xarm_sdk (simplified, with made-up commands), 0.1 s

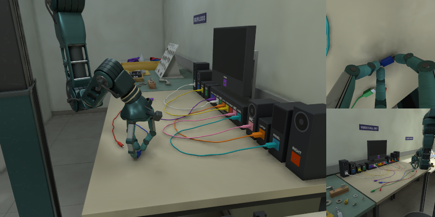R 221 -274 876, -1 -2 -100, -99 15 1, 23, tips 0 -10 153, 36 21 153, -7 4 153. Base. Camera 42 -922 1210, 36 88 -30, 92 -38 -3
arm.set_servo_cartesian([221.5, -274.0, 875.6, 179.4, -1.2, -98.7])
arm.set_gripper_position(134)
arm.move_thumb(0.0, -10.3, 152.9)
arm.move_index(35.7, 20.6, 152.7)
arm.move_middle(-7.3, 4.2, 152.8)
base.move(0.0, 0.0, 0.0)

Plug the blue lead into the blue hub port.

arm.set_servo_cartesian([222.0, -274.5, 879.9, 179.4, -1.1, -98.7])
arm.set_gripper_position(149)
arm.move_thumb(0.0, -11.1, 152.0)
arm.move_index(37.8, 22.1, 153.3)
arm.move_middle(-6.9, 4.2, 152.9)
